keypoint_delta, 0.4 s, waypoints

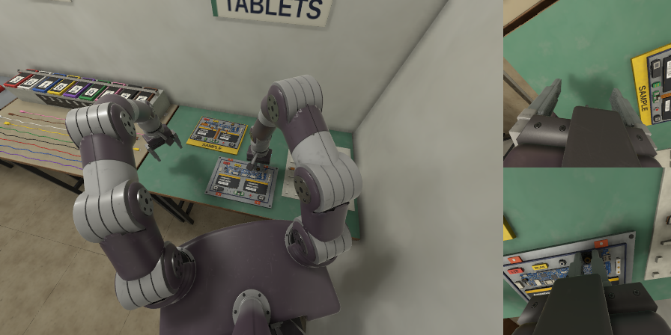R 32 691 425, 0 100 0, 97 0 -24, 19. L -362 632 471, 0 100 1, 75 -1 67, 94. Base. Camera 719, 0 85 52, 100 0 0

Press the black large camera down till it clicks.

R499491497500501501500500500 L500500500 B500500501
